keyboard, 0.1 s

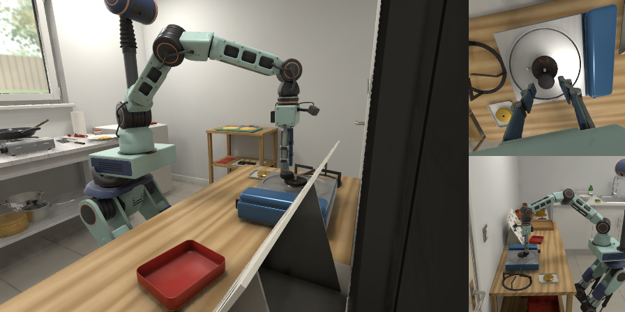R 166 217 789, 1 100 -1, -38 0 -93, 58. Base. Camera 354, 0 24 97, 100 2 0

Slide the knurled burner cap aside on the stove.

> f7
